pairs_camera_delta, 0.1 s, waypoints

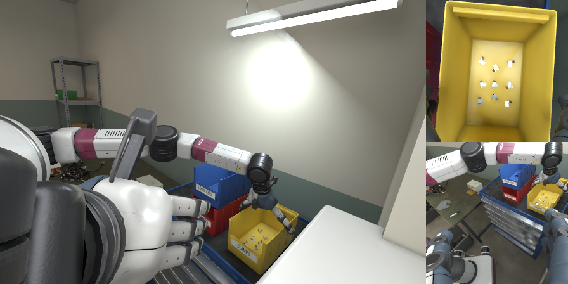R -87 93 250, -6 24 97, 98 21 1, 126, tips 0 -75 145, 23 74 147, 0 74 147, -23 74 147. L 189 276 701, 20 85 49, 69 23 -68, 126, tips 0 93 133, 23 -92 135, 0 -92 135, -23 -92 135. Camera 553, 7 -96 -26

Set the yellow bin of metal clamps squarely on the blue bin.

R: position x=+0 y=+0 z=+0 | L: position x=-1 y=+3 z=+1 rotation rx=+0.5 ry=-0.2 rz=+0.2 thumb thumb_x=+0 thumb_y=-3 thumb_z=+3 index index_x=+0 index_y=+4 index_z=+4 middle middle_x=+0 middle_y=+5 middle_z=+3 ring ring_x=+0 ring_y=+5 ring_z=+3
